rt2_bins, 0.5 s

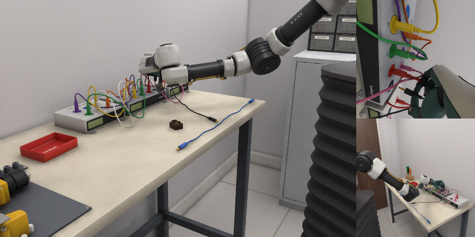R 344 -723 102, -61 -64 -47, 71 -70 4, 1, tips 18 35 106, 19 55 109, 7 46 62, -10 43 56, -22 42 51. Base. Camera 871 495 390, -43 -84 -33, -89 46 -1

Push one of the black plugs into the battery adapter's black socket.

0 127 127 120 125 132 128 255 128 129 127 129 127 127 128 128 129 128 128 128 128 128 128 128 128 128
